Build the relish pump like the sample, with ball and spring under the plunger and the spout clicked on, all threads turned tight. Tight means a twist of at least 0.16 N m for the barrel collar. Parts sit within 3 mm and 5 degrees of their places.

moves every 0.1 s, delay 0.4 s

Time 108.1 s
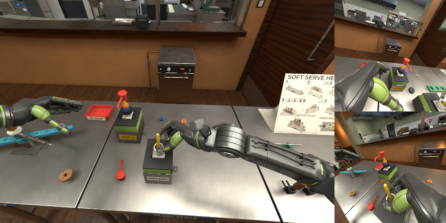C543 R494599317425564484478499598016t515525624i515569626m506544573r490541566l478539559e607587277 L425581331576564513516501401096t515512623i521394624m504394625r487393622l472396602e371554227 E511543

R518485502e512482496
R516486502
R511490500
R505495499
hold
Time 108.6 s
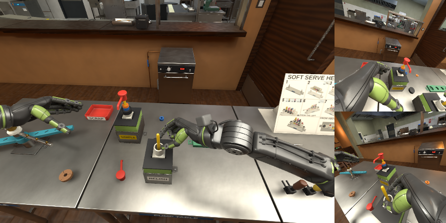C543 R498595318425564484478498598016t515525624i515569626m506544574r490541566l478539559e610584276 L425581331576564513516501401096t515512623i521394624m504394625r487393622l472396602e372554227 E511543

hold
R501499499t500499500i500502500m500500501
Rt499491502i501511502m499501512
Rt499478502i502522502m499509532
Rt500469499i505528499m498538546
Rt501472497i504524497m501559537
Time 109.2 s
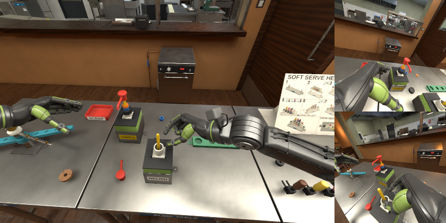C543 R502592318425564484478499598016t515525624i515569626m506544574r490541566l478539559e614579274 L425581331576564513516501401096t515512623i521394624m504394625r487393622l472396602e371554227 E511543

Ri506515497m501547517
Rm502529502
hold
Rt500499500
Rm500501500
